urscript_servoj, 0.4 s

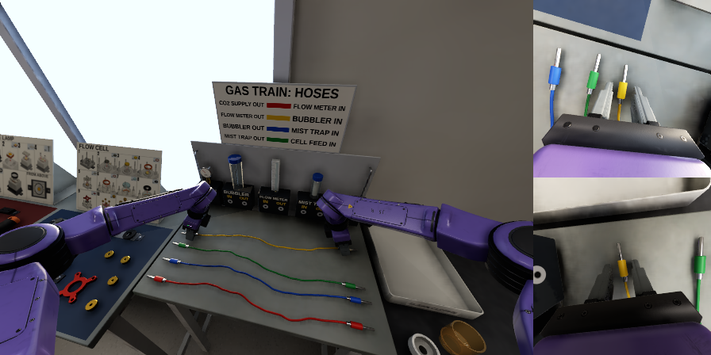R joints 109 29 56 88 63 103 112, 546 -217 869, 0 -37 -93, -100 0 0, 34. L joints 98 51 73 93 41 113 93, 542 343 868, 0 37 -93, 100 -1 0, 34. Torso joints 693. Base. Camera 138 10 1427, 82 10 -57, 12 -99 0
servoj([1.9076, 0.5007, 0.9823, 1.5398, 1.1061, 1.7912, 1.9524]) # right
rq_move(163) # right
servoj([1.7056, 0.8970, 1.2655, 1.6190, 0.7106, 1.9759, 1.6314]) # left
rq_move(163) # left
set_torso([0.693])
set_base([0.000, 0.000, 0.0000])

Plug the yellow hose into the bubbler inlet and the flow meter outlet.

rq_move(255) # right
rq_move(255) # left
set_base([0.000, 0.000, -0.0002])
